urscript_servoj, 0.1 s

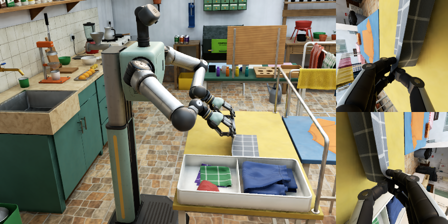R joints 65 43 -113 130 48 -85 59, 525 -120 133, 80 -1 -60, 60 -1 80, 0, tips 0 -8 145, 23 -4 144, 0 6 149, -23 -4 145. L joints 64 42 -113 129 52 -84 55, 525 115 130, 80 -1 -60, -60 0 -80, 0, tips 0 6 146, 23 0 145, 0 -8 149, -23 2 145. Torso joints 755. Base. Camera 484 -1654 869, -17 91 -37, 98 17 -4
servoj([1.1318, 0.7418, -1.9656, 2.2645, 0.8366, -1.4868, 1.0343]) # right
rq_move(255) # right
set_thumb([0.000, -0.008, 0.145]) # right
set_index([0.023, -0.004, 0.144]) # right
set_middle([0.000, 0.006, 0.149]) # right
set_ring([-0.023, -0.004, 0.145]) # right
servoj([1.1133, 0.7278, -1.9674, 2.2556, 0.9078, -1.4669, 0.9542]) # left
rq_move(255) # left
set_thumb([0.000, 0.006, 0.146]) # left
set_index([0.023, 0.000, 0.145]) # left
set_middle([0.000, -0.008, 0.149]) # left
set_ring([-0.023, 0.002, 0.145]) # left
set_torso([0.755])
set_base([0.000, 0.000, 0.0000])

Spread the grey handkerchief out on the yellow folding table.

servoj([1.1953, 0.7259, -2.0792, 2.2750, 0.7926, -1.4930, 1.1640]) # right
set_thumb([0.000, 0.000, 0.142]) # right
set_index([0.023, -0.004, 0.145]) # right
set_middle([0.000, -0.005, 0.145]) # right
servoj([1.2133, 0.6923, -2.1301, 2.2648, 0.8995, -1.4856, 1.0861]) # left
set_thumb([0.000, -0.005, 0.141]) # left
set_index([0.023, 0.001, 0.145]) # left
set_middle([0.000, 0.005, 0.144]) # left
set_ring([-0.023, 0.001, 0.145]) # left
set_base([0.000, 0.000, 0.0003])
